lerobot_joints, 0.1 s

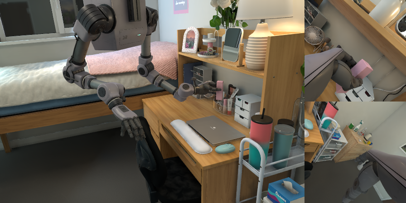R joints -47 -6 131 -16 -39 6, 246 -292 961, 15 -16 -98, 98 -10 16, 96, tips 15 -12 123, 26 105 124, 5 106 125, -16 106 122, -40 102 103. L joints -20 11 82 -102 -46 -150, 426 402 990, 99 9 -12, 9 -99 -4, 25, tips 16 -23 124, 22 -63 125, 5 -63 125, -12 -62 122, -31 -60 110. Torso joints 618. Base. Camera 809 -989 1434, -51 79 -34, 85 52 -6
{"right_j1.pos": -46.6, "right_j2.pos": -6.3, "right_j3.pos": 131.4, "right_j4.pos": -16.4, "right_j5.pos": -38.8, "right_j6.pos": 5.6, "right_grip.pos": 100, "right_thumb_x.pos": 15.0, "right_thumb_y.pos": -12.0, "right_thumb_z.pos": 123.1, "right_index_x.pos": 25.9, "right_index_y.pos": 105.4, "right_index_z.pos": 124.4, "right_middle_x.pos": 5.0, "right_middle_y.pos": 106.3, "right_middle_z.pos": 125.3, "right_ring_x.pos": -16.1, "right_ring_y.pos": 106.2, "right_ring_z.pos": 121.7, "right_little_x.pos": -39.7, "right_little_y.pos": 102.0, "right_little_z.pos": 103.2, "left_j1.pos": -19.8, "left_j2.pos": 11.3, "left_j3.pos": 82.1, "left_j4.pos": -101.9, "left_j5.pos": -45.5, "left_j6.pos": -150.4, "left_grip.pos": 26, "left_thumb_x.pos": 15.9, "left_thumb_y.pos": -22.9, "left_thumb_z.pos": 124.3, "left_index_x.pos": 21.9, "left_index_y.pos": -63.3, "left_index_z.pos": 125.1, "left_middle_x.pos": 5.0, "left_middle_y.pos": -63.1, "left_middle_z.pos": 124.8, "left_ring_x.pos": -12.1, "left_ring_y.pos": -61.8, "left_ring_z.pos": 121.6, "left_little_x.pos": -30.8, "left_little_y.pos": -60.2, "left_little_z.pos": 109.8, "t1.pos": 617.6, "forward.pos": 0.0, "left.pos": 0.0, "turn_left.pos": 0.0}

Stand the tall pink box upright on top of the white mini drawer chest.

{"right_j1.pos": -46.6, "right_j2.pos": -6.4, "right_j3.pos": 131.4, "right_j4.pos": -16.3, "right_j5.pos": -38.9, "right_j6.pos": 5.5, "right_grip.pos": 100, "right_thumb_x.pos": 15.0, "right_thumb_y.pos": -12.0, "right_thumb_z.pos": 123.1, "right_index_x.pos": 25.9, "right_index_y.pos": 105.4, "right_index_z.pos": 124.4, "right_middle_x.pos": 5.0, "right_middle_y.pos": 106.3, "right_middle_z.pos": 125.3, "right_ring_x.pos": -16.1, "right_ring_y.pos": 106.2, "right_ring_z.pos": 121.8, "right_little_x.pos": -39.7, "right_little_y.pos": 102.0, "right_little_z.pos": 103.2, "left_j1.pos": -12.3, "left_j2.pos": 10.5, "left_j3.pos": 79.5, "left_j4.pos": -97.2, "left_j5.pos": -44.7, "left_j6.pos": -157.9, "left_grip.pos": 11, "left_thumb_x.pos": 14.9, "left_thumb_y.pos": -34.9, "left_thumb_z.pos": 122.3, "left_index_x.pos": 21.9, "left_index_y.pos": -57.1, "left_index_z.pos": 123.3, "left_middle_x.pos": 5.0, "left_middle_y.pos": -61.5, "left_middle_z.pos": 124.3, "left_ring_x.pos": -11.7, "left_ring_y.pos": -59.7, "left_ring_z.pos": 121.4, "left_little_x.pos": -31.8, "left_little_y.pos": -59.2, "left_little_z.pos": 108.8, "t1.pos": 617.6, "forward.pos": 0.1, "left.pos": 0.0, "turn_left.pos": 0.0}
